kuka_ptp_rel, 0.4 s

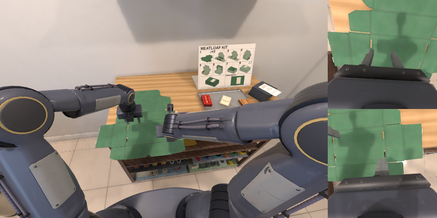R joints -58 17 -25 128 -49 32 72, 384 -77 87, 46 -1 -89, -2 -100 0, 0. L joints -24 33 -5 97 -25 50 34, 490 91 73, 18 0 -98, -2 -100 0, 50. Torso joints 471. Base. Head -8 47. Camera 45 -10 624, 68 -10 -73, -14 -99 0

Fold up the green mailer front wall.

R: PTP_REL {A1 -0.24, A2 -0.17, A3 -0.01, A4 0.14, A5 -0.13, A6 0.15, A7 0.26}
R: GRIP(0.2)
L: PTP_REL {A1 -0.08, A2 -0.22, A3 -0.02, A4 0.25, A5 -0.05, A6 -0.07, A7 0.09}
SET_base({forward 1.4, left -0.1, turn_left 0.00})
